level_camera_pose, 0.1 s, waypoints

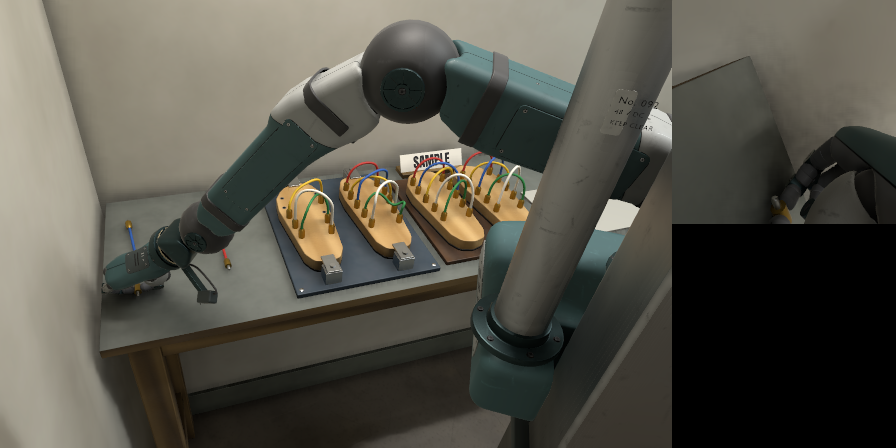R -298 623 600, -19 86 46, -95 -5 -30, 1, tips 18 34 105, 19 57 107, 6 43 71. Base. Camera 612, 4 61 79, 100 -6 0
R426656400481586546405495470001t500500500i500500500m500500500 B500500500

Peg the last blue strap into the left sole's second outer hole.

R426656400482587546404495471001t501503498i501495498m500500495
